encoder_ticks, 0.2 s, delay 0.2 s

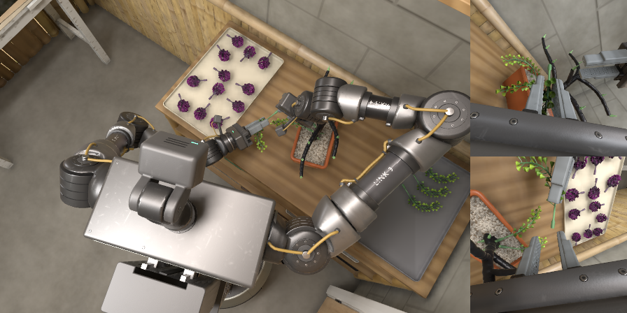R joints 112 36 -112 132 -55 -10 19, 462 -148 1005, 27 31 -91, 21 90 37, 27. L joints 39 17 -105 115 59 -28 -115, 440 -85 935, 72 -69 1, -47 -49 74, 16. Torso joints 742. Base. Camera 15 -151 1983, 26 11 -96, 28 -96 -4
3320,2458,774,3554,1426,1935,2264,27,2488,2237,851,3353,2717,1733,744,16,742,0,0,2048

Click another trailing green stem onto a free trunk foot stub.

3415,2505,761,3528,1342,2144,2059,36,2577,2198,817,3362,2610,1574,695,10,743,0,0,2048
